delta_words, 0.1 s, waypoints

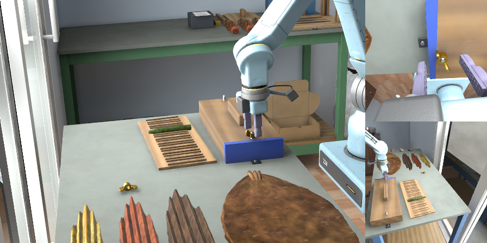R 159 545 1415, 4 100 0, -30 1 95, 53. Camera 627, -2 34 94, 100 5 0

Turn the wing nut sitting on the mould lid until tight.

R left 1 near 1 cw 2 tipleft 1
